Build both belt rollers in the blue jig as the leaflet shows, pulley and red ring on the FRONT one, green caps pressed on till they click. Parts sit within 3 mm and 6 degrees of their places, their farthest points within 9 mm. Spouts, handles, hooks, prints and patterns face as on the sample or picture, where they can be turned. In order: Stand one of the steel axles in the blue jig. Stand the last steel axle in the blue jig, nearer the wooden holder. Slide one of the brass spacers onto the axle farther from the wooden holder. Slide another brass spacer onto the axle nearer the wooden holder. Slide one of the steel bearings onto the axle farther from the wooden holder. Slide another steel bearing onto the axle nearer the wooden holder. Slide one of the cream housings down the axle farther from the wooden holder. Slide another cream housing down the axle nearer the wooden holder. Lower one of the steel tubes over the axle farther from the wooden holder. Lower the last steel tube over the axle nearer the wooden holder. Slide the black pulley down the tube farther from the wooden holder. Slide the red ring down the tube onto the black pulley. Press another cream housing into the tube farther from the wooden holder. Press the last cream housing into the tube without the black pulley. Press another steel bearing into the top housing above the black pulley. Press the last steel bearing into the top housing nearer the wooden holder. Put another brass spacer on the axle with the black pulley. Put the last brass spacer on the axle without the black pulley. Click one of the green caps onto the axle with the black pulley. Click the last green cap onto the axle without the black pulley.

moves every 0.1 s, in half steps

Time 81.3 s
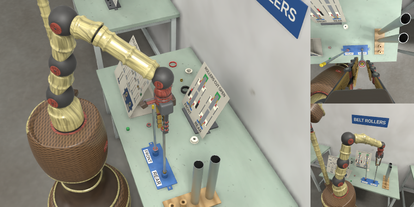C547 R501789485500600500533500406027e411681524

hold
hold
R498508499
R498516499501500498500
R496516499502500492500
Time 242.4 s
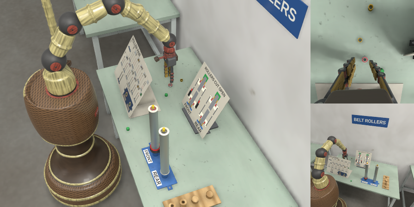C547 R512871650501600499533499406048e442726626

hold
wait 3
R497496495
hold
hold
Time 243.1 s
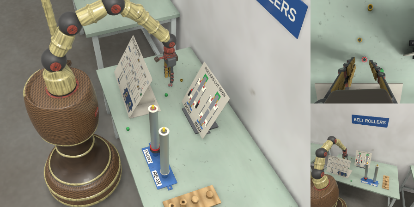C547 R512871650501600500533499406048e442726626

hold
R500504494
R502514486
R501532484
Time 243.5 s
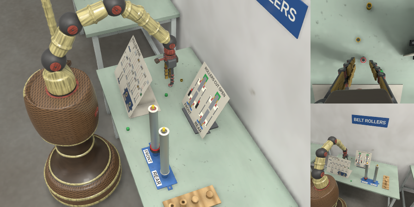C547 R513874648501600500533499406048e443727626

R502542486500500500487
R500538492
R499524496
R498508499
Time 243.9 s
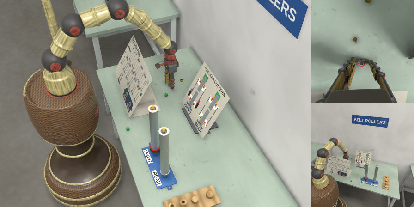C547 R513881647500600499533499406048e446732626

hold
hold
R499496497500500500476
R499498497
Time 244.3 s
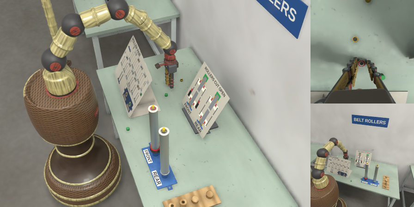C547 R513881647500600499533499406032e446733626

hold
Re511500505
hold
hold
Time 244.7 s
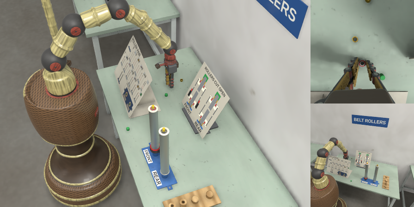C547 R513881647500600499533499406026e447732626

hold
hold
R498484499
R497468497
R497440489
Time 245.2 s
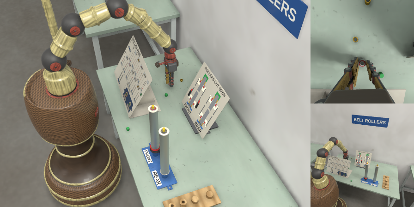C547 R513879647500600499533499406026e446730626

R498420474
R497406455
R496408440
R493414427
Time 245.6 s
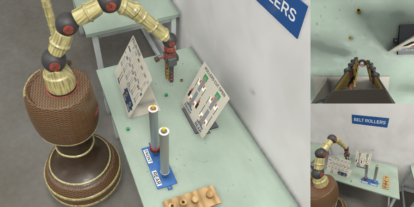C547 R513859636501600500533500406026e439718619

R495418423
R494420419
R495424415
R496426413
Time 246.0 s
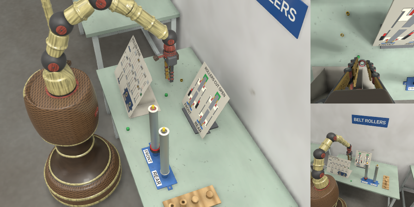C547 R512843619501600500533500406026e431708609

R494428412
R492428410
R492430410
R495432408
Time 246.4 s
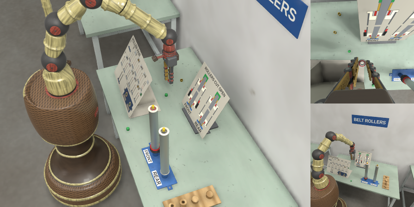C547 R511830603501600500533500406026e424700600

R495434408
R494434406
R494432406
R493432408
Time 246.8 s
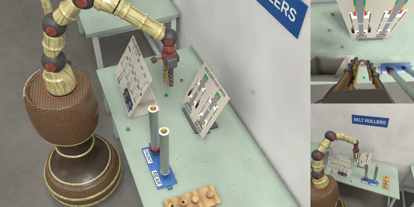C547 R510815581501600500533500406026e418696592

R495434408
R496434406
R494436406
R494436406
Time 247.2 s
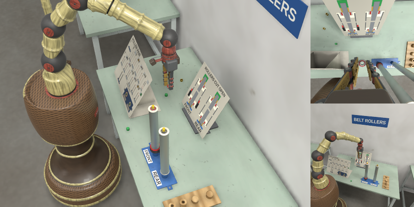C547 R509801561500600500533500406026e414693586

R494438406
R494440404
R492442403
R492444403
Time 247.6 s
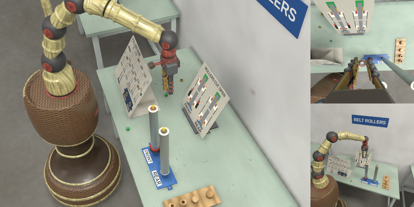C547 R508789541500600500533500406026e413693579

R492444403
R493446401
R493450401
R494456400
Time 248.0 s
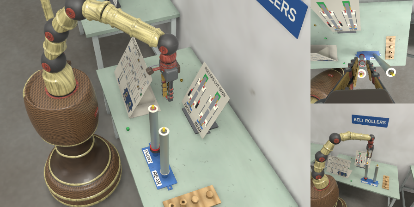C547 R507778519500600500533500406026e414695570

R494460398
R493468395
R493482395
R492504405
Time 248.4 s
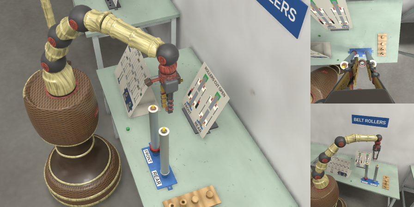C547 R506773497500600501533501406026e419701559

R493522420
R495528450
R496522478
R497510495
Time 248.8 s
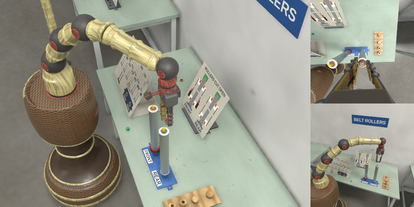C547 R505779487500600500533500406026e422706552

hold
hold
hold
R497498503
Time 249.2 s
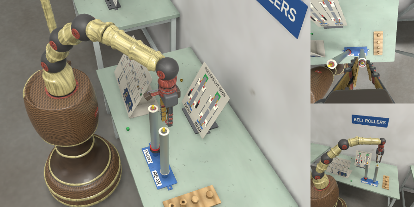C547 R505779486500600500533500406026e422706551

R498498508
R498496508
hold
hold
hold
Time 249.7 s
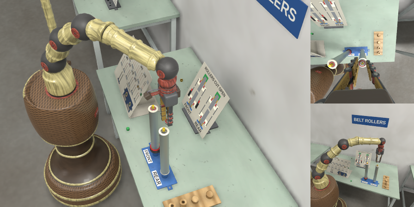C547 R505779487500600500533500406026e421706552

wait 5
R497496503
hold
hold
R489504501
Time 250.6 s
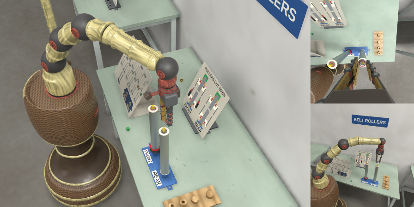C547 R505779487500600500533500406026e421706552

R482512497
R477520493
R475524492
R482522497
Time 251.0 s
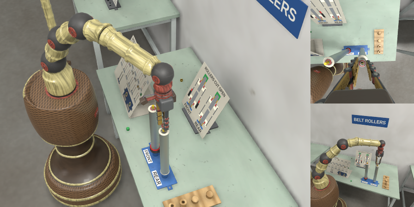C547 R500785485500600500533500406026e419705552

R491516501
R499516504
R499520504
R497522503
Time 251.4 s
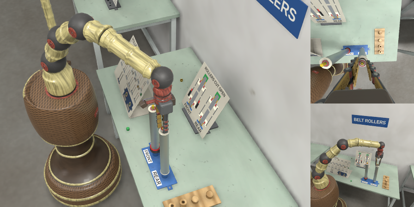C547 R500789485500600500533500406026e419705551

R497518501
R497510501
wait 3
R497498503
R497496503500500500510
R497496503500500500509
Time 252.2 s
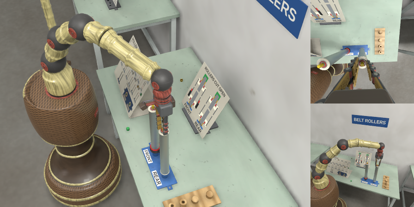C547 R500791485500600500533500406026e419706551

hold
hold
hold
hold
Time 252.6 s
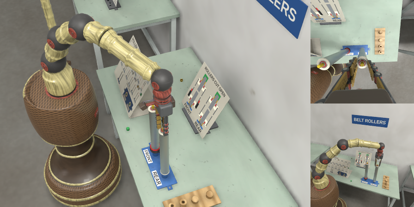C547 R500791485500600500533500406035e419706551

hold
R497490503
R497486503
R497484503
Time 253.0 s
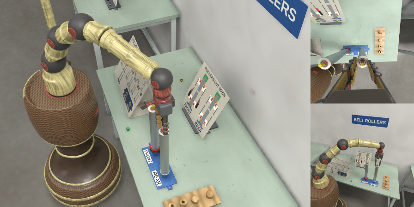C547 R500790485500600500533500406035e419705551

R497488503
hold
R497494501
R497494501500500500481
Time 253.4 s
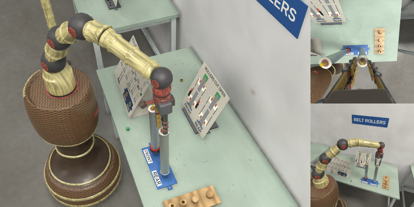C547 R500789485500600500533500406035e419705551

hold
hold
R499498504
hold
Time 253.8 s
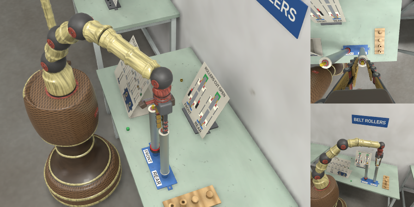C547 R500789485500600500533500406025e419705551

hold
hold
hold
R497500503
R497508503
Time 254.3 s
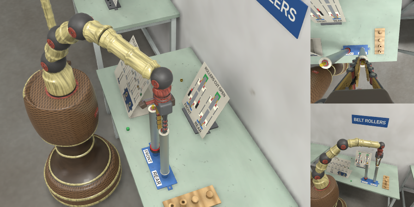C547 R500789485500600500533500406016e419705551

R497516503
R497522503
R494532505
R494538505500500500500
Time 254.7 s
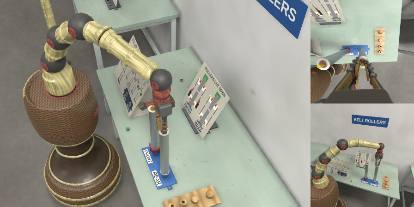C547 R500792485501600499533499406016e419705551

R494548505
R496556505
R496562505
hold
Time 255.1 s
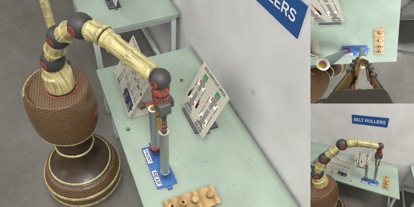C547 R499792486502600498533498406017e419706551

R495564503
hold
hold
hold
R495550503503500503504
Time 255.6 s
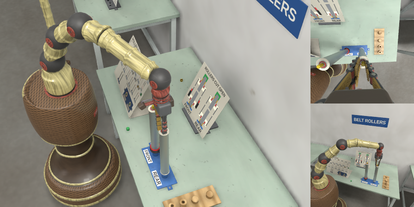C547 R499792486502600498533498406017e419706551

R495532503
R497498501
R499460502502500501521
R503426518
